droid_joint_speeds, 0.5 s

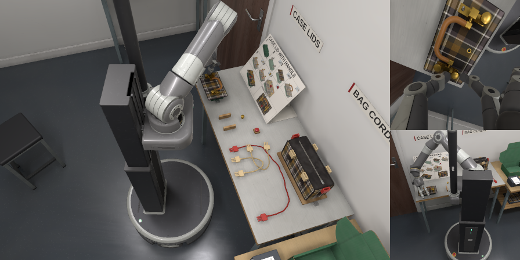R joints -48 57 32 98 -57 45 -126, 235 535 901, 0 0 -100, -77 -63 0, 20, tips 0 -23 175, 30 124 158, 0 21 178, -30 122 159. Torso joints 900. Base. Camera 189 -691 2164, -1 54 -84, 100 1 -1

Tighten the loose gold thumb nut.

[0.12, 0.08, 0.17, 0.00, -0.26, 0.11, -0.75, 0.87, 0.000, 0.000, 0.000, 0.000, 0.000, 0.000, 0.000, 0.000, 0.000, 0.000, 0.000, 0.000, 0.001, 0.000, 0.000, 0.000]
